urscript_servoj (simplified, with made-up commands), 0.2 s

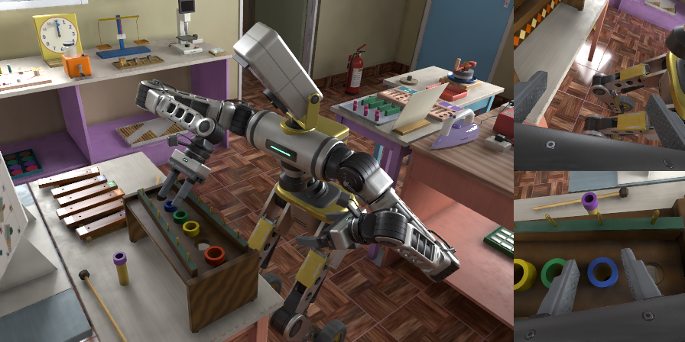R joints 112 40 -93 133 -115 89 94, 429 -109 951, 71 0 -71, 0 -100 0, 48. L joints -9 57 41 131 -47 97 -42, 245 239 948, -1 -85 -52, -100 -1 3, 110. Torso joints 265. Base. Camera 921 652 1599, -62 -57 -53, -69 72 4
right: servoj([1.9548, 0.6914, -1.6236, 2.3173, -2.0042, 1.5612, 1.6389])
right: rq_move(143)
left: servoj([-0.1652, 0.9938, 0.7191, 2.2877, -0.8195, 1.6938, -0.7303])
left: rq_move(0)
set_torso([0.265])
set_base([0.000, 0.000, 0.0000])

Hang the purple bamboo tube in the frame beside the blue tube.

right: servoj([1.9609, 0.7511, -1.5856, 2.2543, -1.9556, 1.4533, 1.4152])
set_base([0.000, 0.000, -0.0004])
